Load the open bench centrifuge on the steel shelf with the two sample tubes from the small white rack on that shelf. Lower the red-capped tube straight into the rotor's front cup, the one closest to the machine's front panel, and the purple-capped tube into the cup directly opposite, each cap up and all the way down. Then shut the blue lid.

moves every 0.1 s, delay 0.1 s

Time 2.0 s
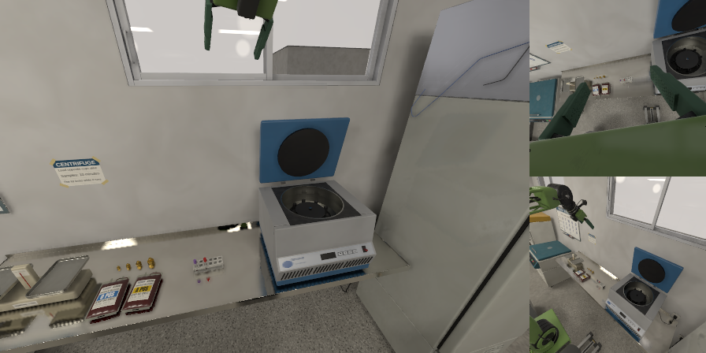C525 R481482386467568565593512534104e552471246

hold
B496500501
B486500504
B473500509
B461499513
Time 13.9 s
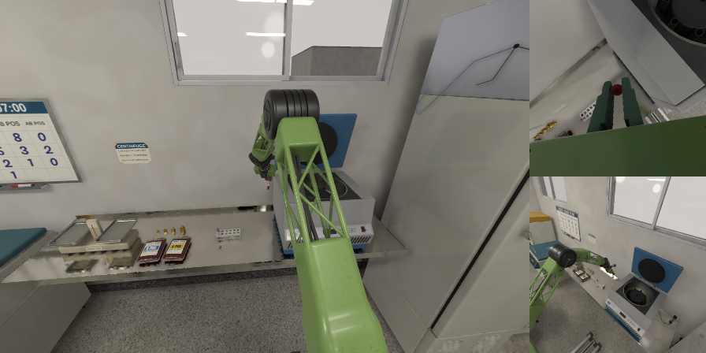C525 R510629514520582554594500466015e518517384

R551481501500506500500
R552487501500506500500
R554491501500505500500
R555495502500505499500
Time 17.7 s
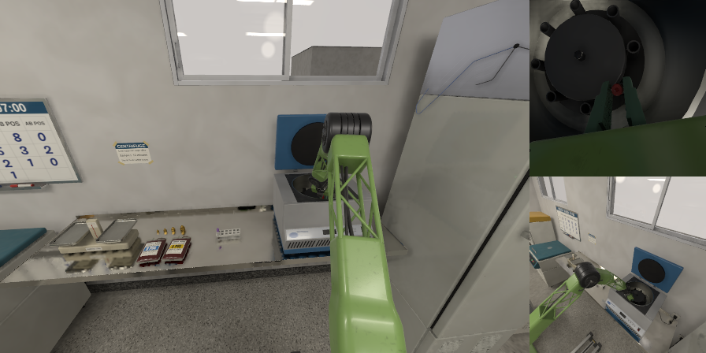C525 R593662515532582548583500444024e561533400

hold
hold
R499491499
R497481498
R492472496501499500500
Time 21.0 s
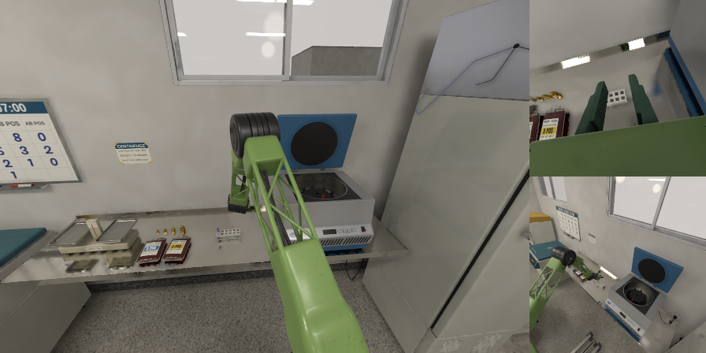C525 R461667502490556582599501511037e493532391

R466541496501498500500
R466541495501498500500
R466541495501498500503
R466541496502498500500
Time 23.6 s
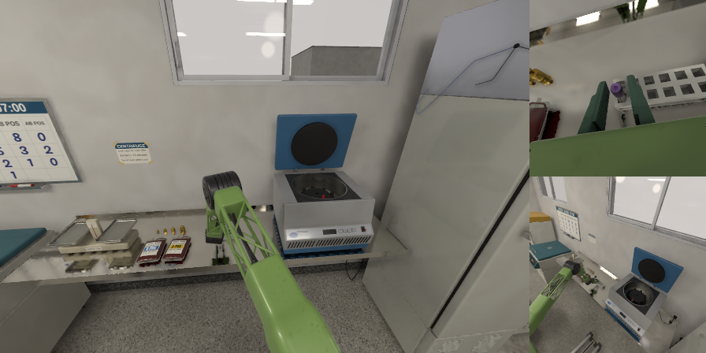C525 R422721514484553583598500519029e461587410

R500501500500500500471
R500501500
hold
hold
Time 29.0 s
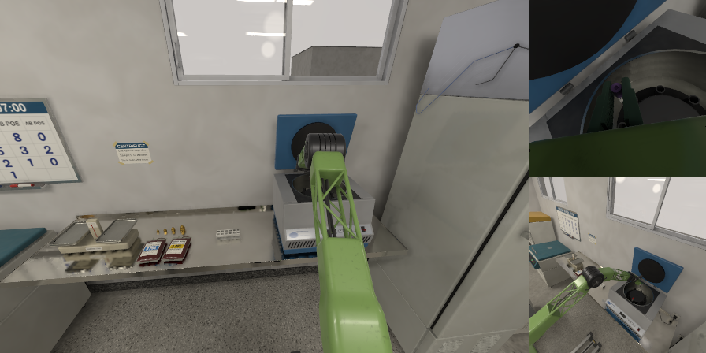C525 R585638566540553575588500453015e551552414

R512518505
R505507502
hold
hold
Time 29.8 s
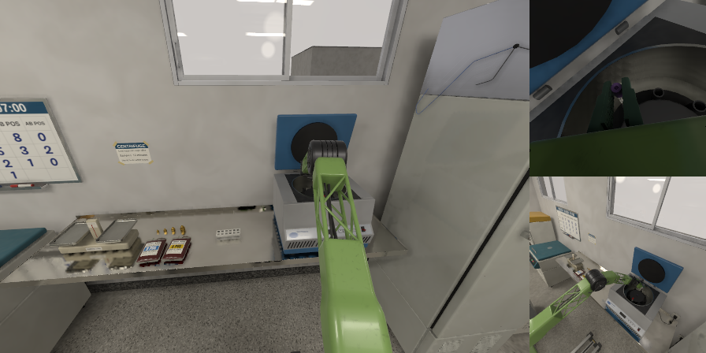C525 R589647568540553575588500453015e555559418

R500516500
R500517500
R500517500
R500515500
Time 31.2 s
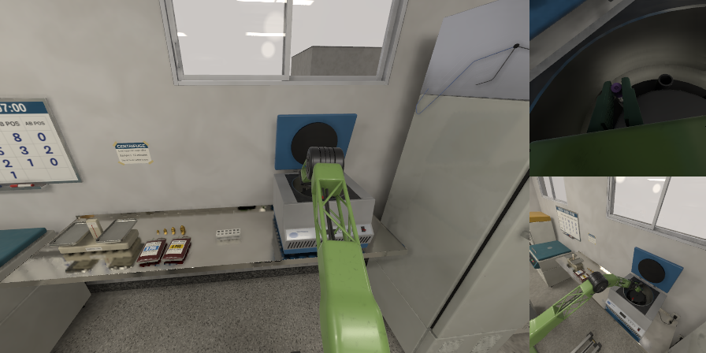C525 R589661567540553575588500453015e555567422

hold
R500499500
hold
hold
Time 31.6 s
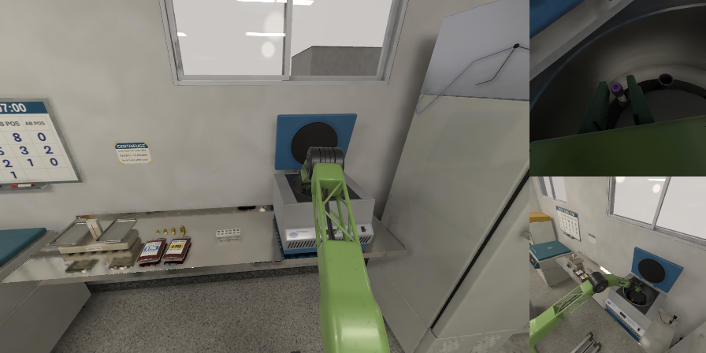C525 R589661567540553575588500453030e555567422

hold
R498492497
R496484493
R494474489
R493469487
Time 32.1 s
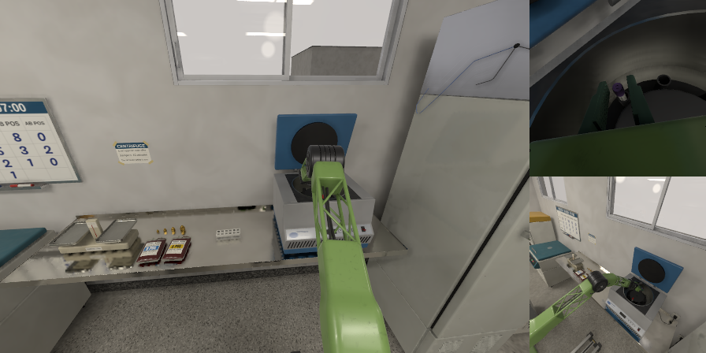C525 R589657566540553575588500453030e555563420

R492466484499499500500
R491462482499498501500
R489459480498499501500
R487457478498499501497
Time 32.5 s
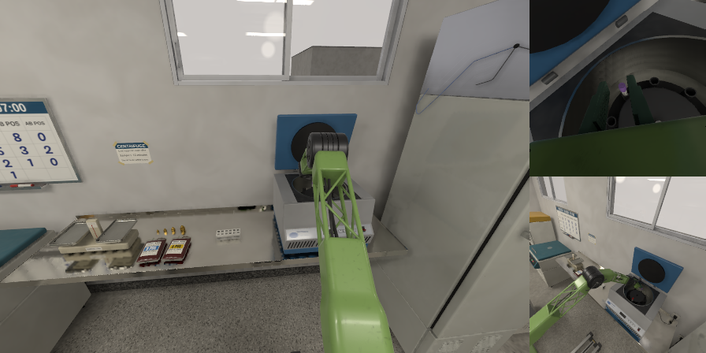C525 R585642559538554575589500455030e553549412

R486456478498498501500
R488455477498498501500
R487456477498498501500
R486456478498498501500
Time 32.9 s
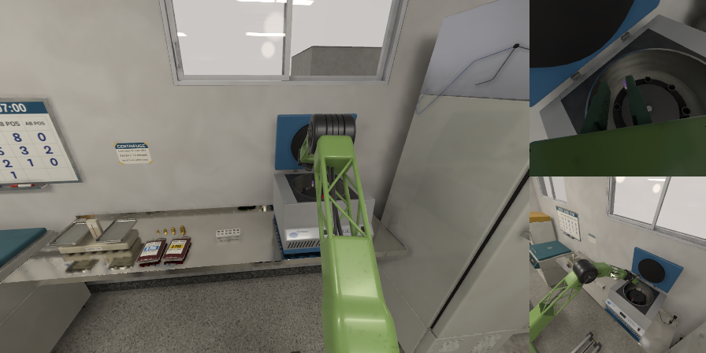C525 R579622549536556575590500457027e550532400

R487456478498499501500
R488456478498499500497
R487456477498498500500
R487456477498498501500
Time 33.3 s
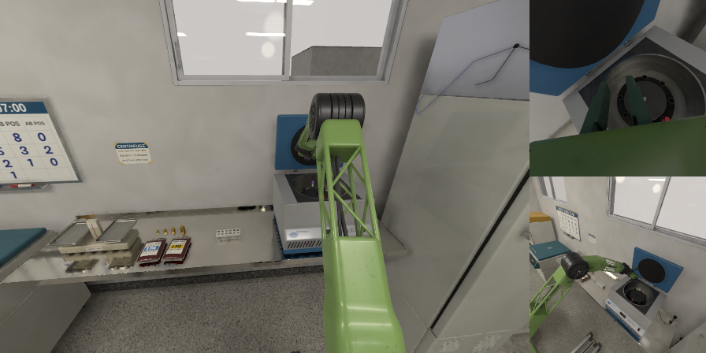C525 R573602539534558574591500459026e547518387

R488455478498498501500
R487456478498498501500
R487456478498499501500
R487456478498499501500
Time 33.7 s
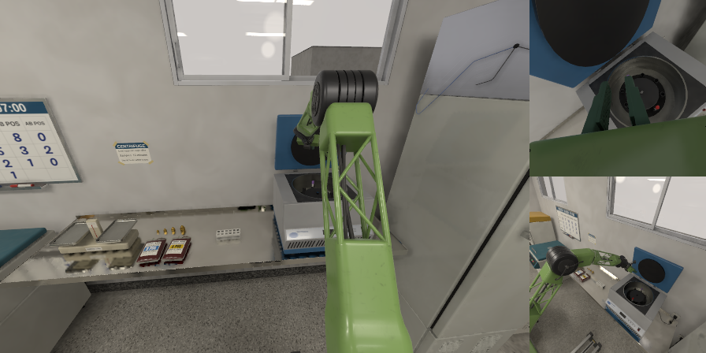C525 R567583529530560574592500462024e545506374

R487456478498498501500
R487455478498498501497
R487455477498498501500
R487457478498499501500
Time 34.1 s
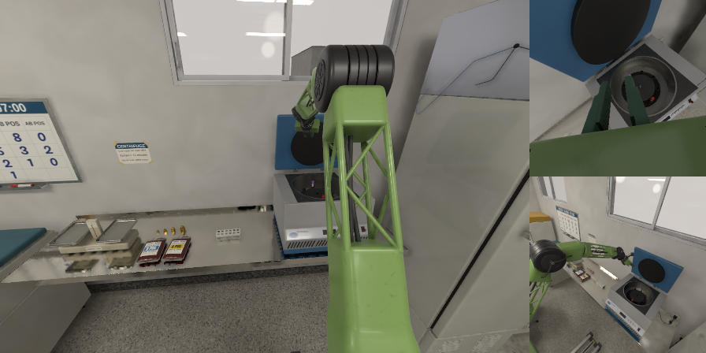C525 R561562519528563573593500464023e542497361

R488459480498499500500
R489462482498498500500
R492472486
R495483491
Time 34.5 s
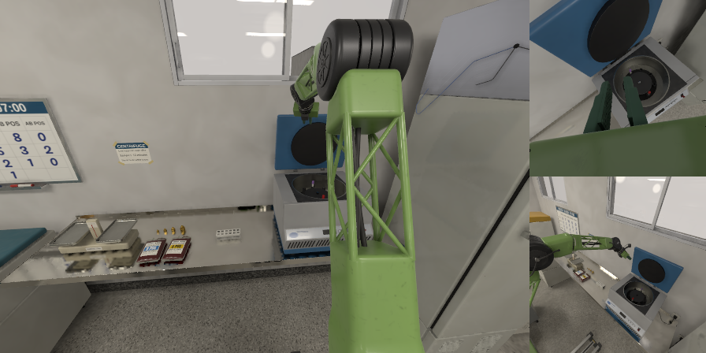C525 R556544510526565572594500466021e541490350

R498493497
hold
hold
hold
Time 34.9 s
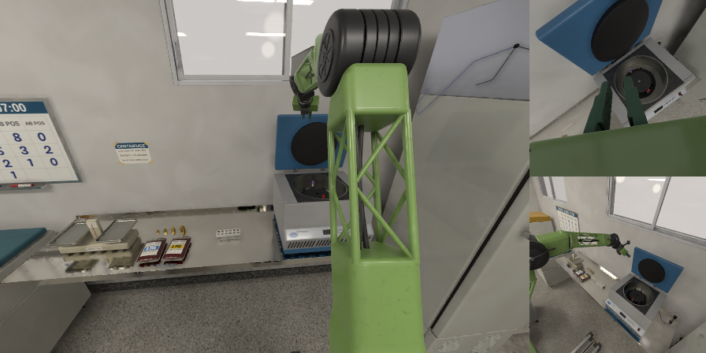C525 R555539508525565571594500467021e540489347

B501499500
B507499500
B519499500
B532497499
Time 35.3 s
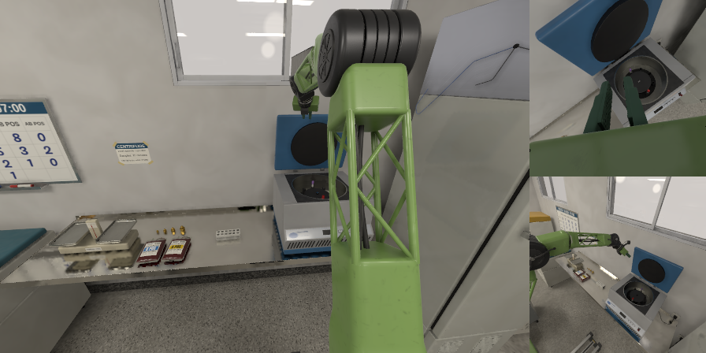C525 R555539508525565572594500467021e540489348

B543495499
B551495499
B555495499
B556494499
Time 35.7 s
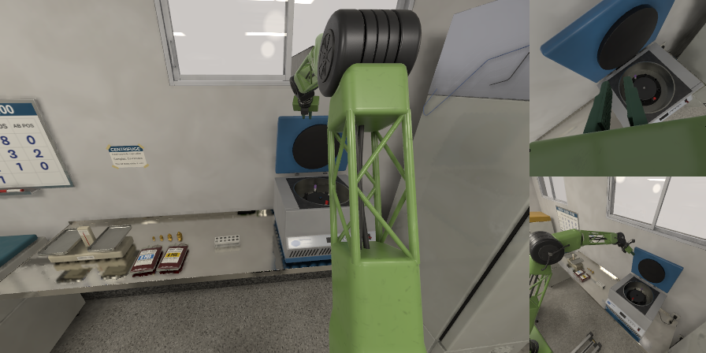C525 R555539508525565572594500467021e540489347

B554495499
B548496499
B539496499
B528497499
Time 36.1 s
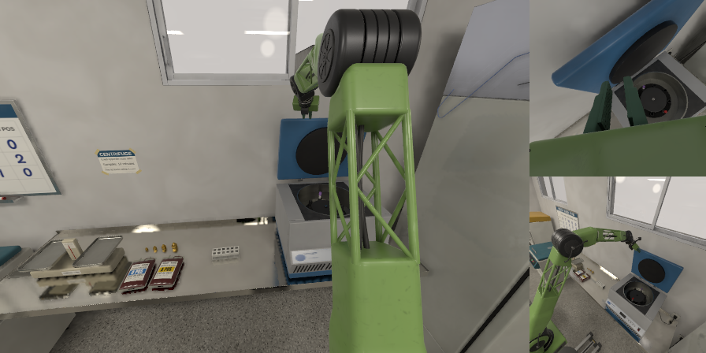C525 R555540508525565571594500467021e540489347

B516499500
hold
hold
R501499499
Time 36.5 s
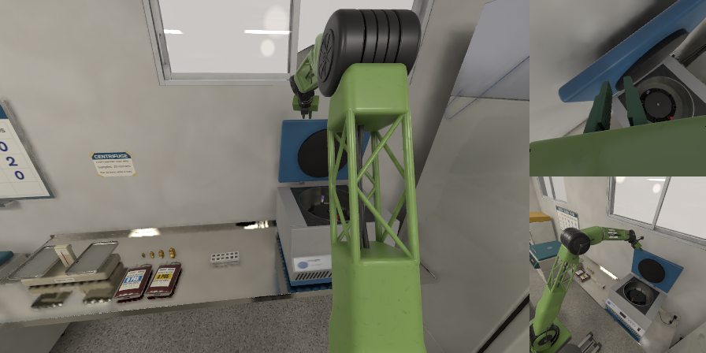C525 R555539508525565571594500467021e540489347

hold
hold
hold
R500493502
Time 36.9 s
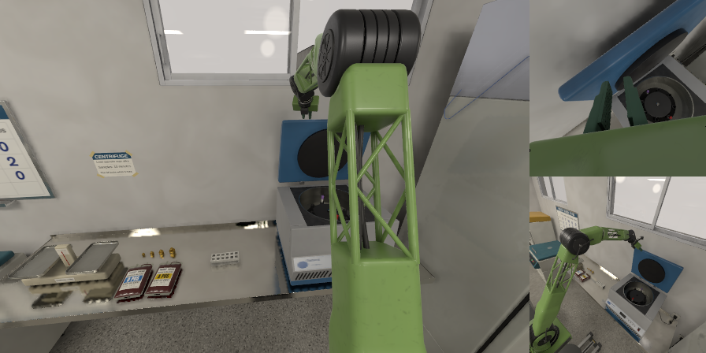C525 R554539508525565571594500467021e540489347

R498487507
R495491522
R492498538
R491507548
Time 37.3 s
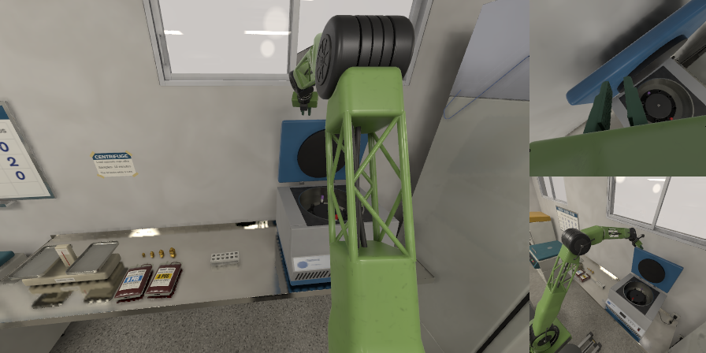C525 R553535512525565572594500467021e540491352

R492510547500500500500
R495512539
R499516532
R503514522
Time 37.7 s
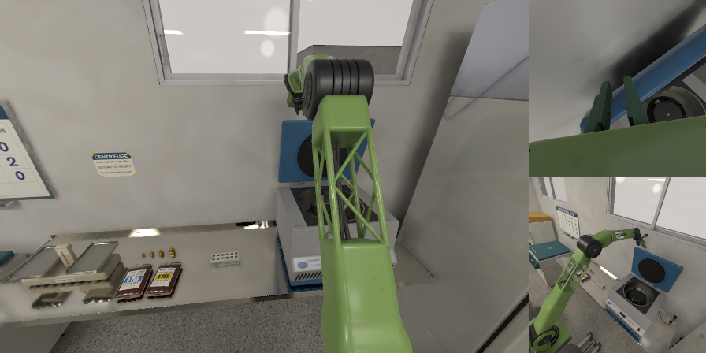C525 R551539531525566571594500467021e538504371

R504511514
R502506506
hold
hold
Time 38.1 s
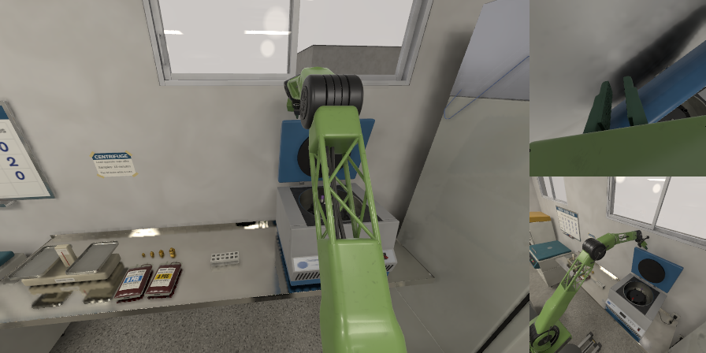C525 R552544538525566571594500467021e538509378

hold
R500503494
R500506487
R500507478
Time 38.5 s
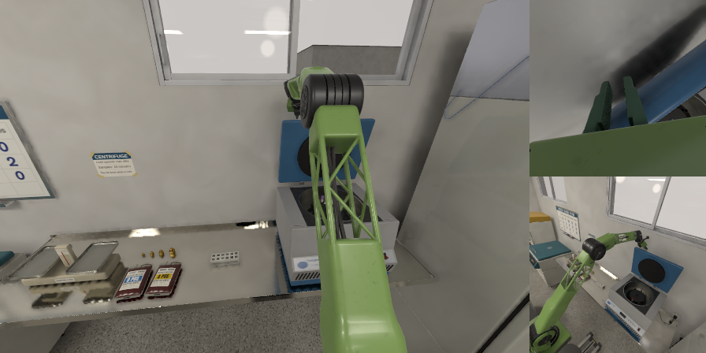C525 R552545537525565571594500467021e539508376

R501509472
R502512463
R503515456
R504519453
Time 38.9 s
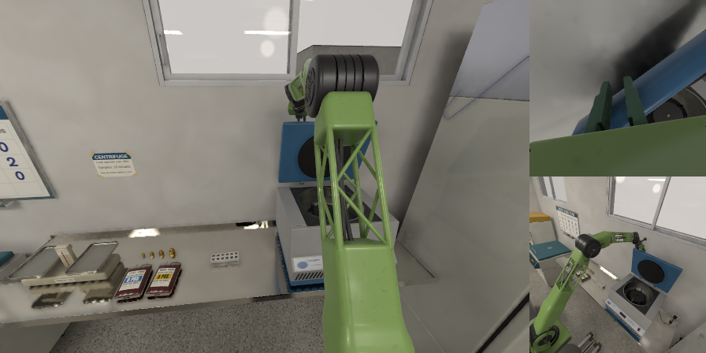C525 R552547525525564572594499467021e539499365

R504521453500501501500
R504524454
R504525454500501501500
R504527456501500501500
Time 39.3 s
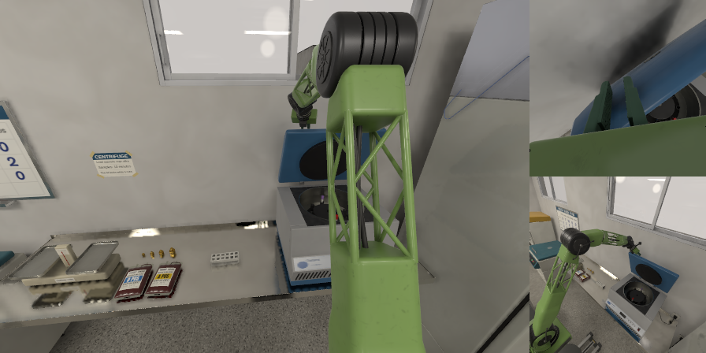C525 R554554505526564573594499467020e540488346

R504530457501500500500
R504533458
R504534461500501501500
R504533467500501501500
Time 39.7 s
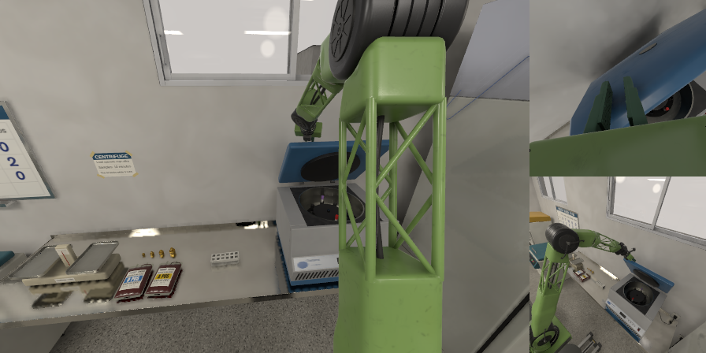C525 R556564485526561575595499467021e541481332

R503531472500500501500
R502530476500500501500
R502529478
R502530479500500500500
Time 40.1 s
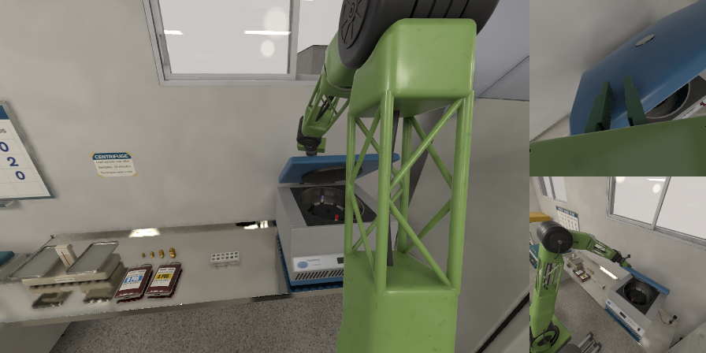C525 R557576472526560576594500467020e541479325

R503530480501500500500
R502531481
R502532482
R502534482501500500500
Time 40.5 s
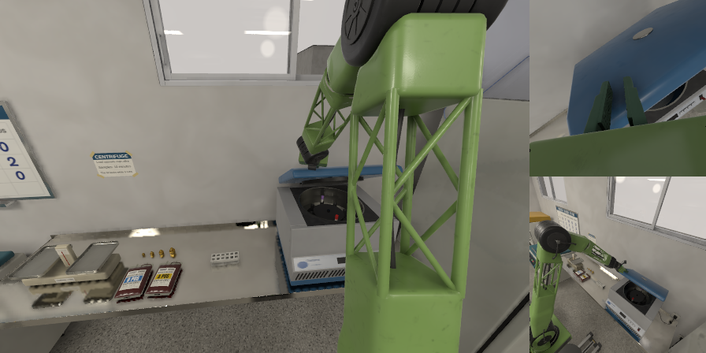C525 R558587462527559576594500467020e541478323

R502539481
R503544480501500500500
R504547481
R505548482501500500500
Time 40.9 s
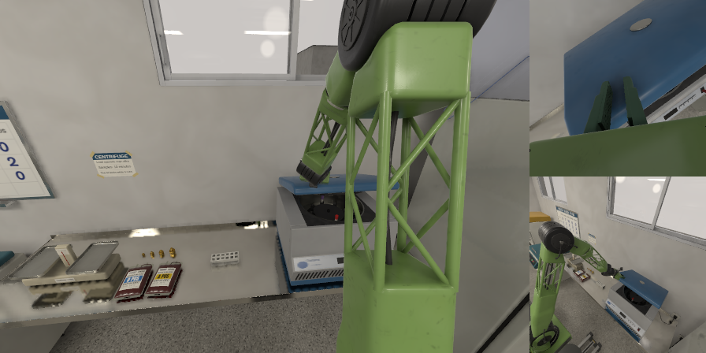C525 R559603453527557578594500467020e542480327

R508547484
R510543486
R510535490
R507528494
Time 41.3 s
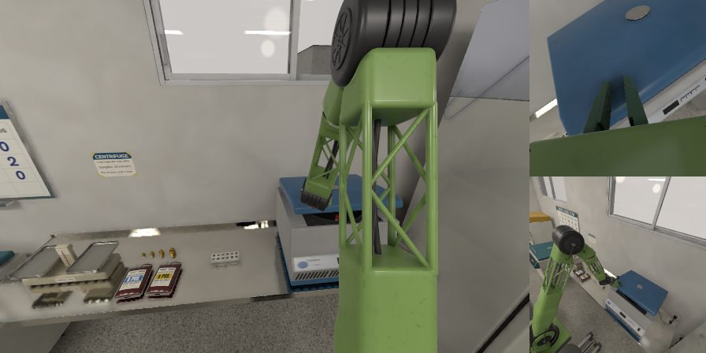C525 R562622445527556578594500467021e543485340

R506522496
R505518498
R504514498
R503512498
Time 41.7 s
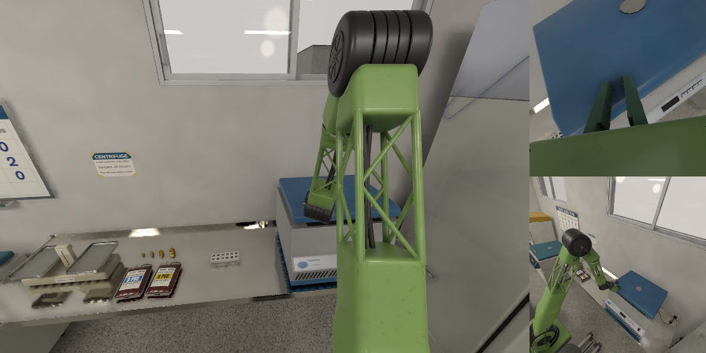C525 R564632442527556578594501467021e545489348

R502507500
hold
hold
R502500501498500499507
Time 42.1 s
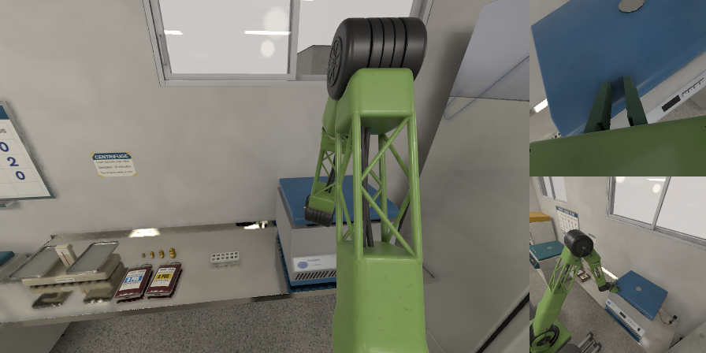C525 R564633442527555579594501467021e545490350

R502492500498500499528
R500479497
R498468493500501499540
R496461489500501500534
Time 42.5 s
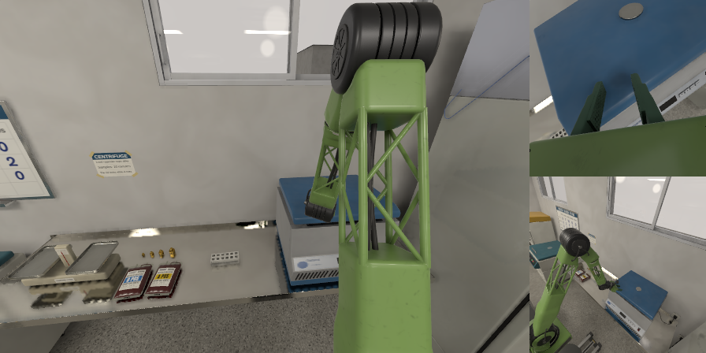C525 R564627440527556578594500467049e545488345

R496460488500500500540
R496463487
R496468489500500500519
R497477493
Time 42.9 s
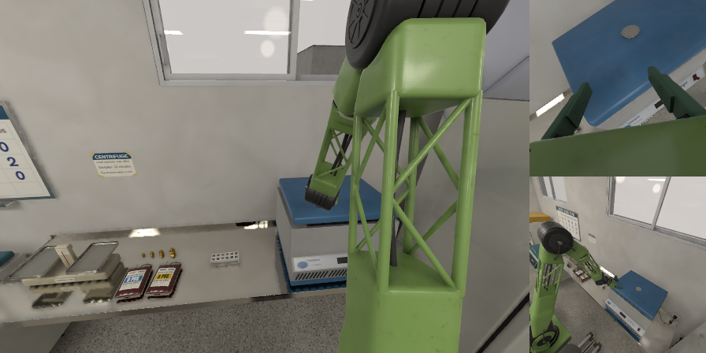C525 R563610435528556578594500467099e543479325

R498485496
R499494499
hold
hold
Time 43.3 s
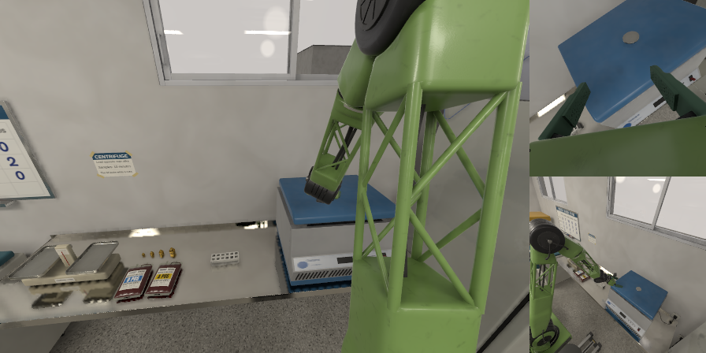C525 R562605433528556578594500467104e543476316

hold
hold
hold
hold
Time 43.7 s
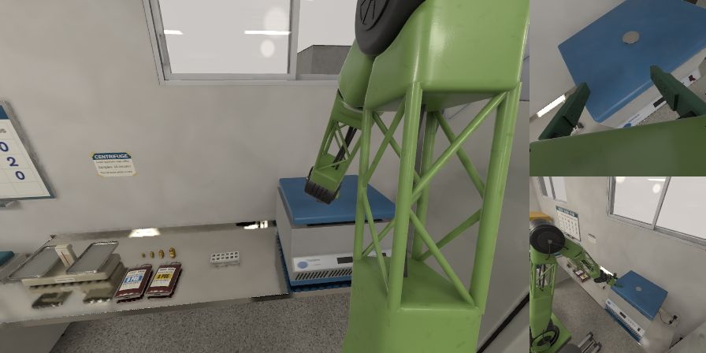C525 R562605433528556578594500467104e543476316

hold
hold
